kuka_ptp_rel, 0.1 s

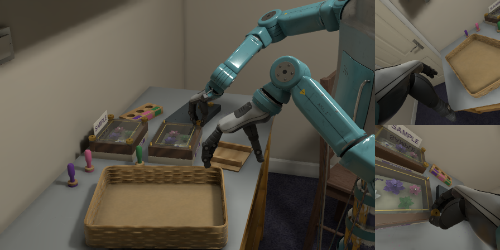R joints 66 55 -94 94 33 -75 112, 489 -398 859, 0 0 -100, 57 -82 0, 17, tips 15 32 124, 24 62 125, 6 65 125. L joints 44 43 -32 123 37 -98 45, 478 233 1056, 0 0 -100, -100 0 0, 96, tips 15 12 123, 21 -106 124, 4 -106 125. Torso joints 377. Base. Camera 647 1108 1547, -7 -91 -42, -100 8 -1

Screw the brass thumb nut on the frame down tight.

R: PTP_REL {A1 -0.68, A2 -3.86, A3 2.95, A4 -5.60, A5 3.43, A6 -5.89, A7 6.44}
R: GRIP(1.6)
